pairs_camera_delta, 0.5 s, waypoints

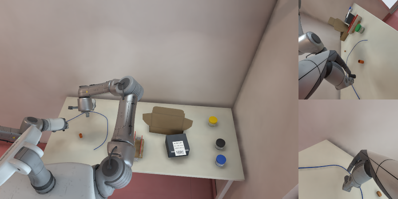R -384 81 1553, -12 65 75, 4 -75 66, 5, tips 17 35 122, 18 67 124, 7 47 80, -11 43 71. L -501 167 1420, -10 22 97, -97 21 -15, 4, tips 16 -35 134, 17 -64 136, 7 -47 74, -11 -45 66. Base. Camera 2061, 2 -68 -74

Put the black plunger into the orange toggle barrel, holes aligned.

R: position x=+10 y=-44 z=+46 rotation rx=-0.7 ry=+10.4 rz=+2.9 thumb thumb_x=+0 thumb_y=+0 thumb_z=+0 index index_x=+0 index_y=+0 index_z=+0 middle middle_x=+0 middle_y=+0 middle_z=-1 ring ring_x=+0 ring_y=+0 ring_z=+0 | L: position x=+73 y=+32 z=+32 rotation rx=-0.3 ry=+5.2 rz=+5.2 grip=-4 thumb thumb_x=+2 thumb_y=-5 thumb_z=-1 index index_x=+1 index_y=+5 index_z=-2 middle middle_x=+0 middle_y=+0 middle_z=+0 ring ring_x=+0 ring_y=+0 ring_z=+0 | base forward=+0 left=+0 turn_left=+0.0
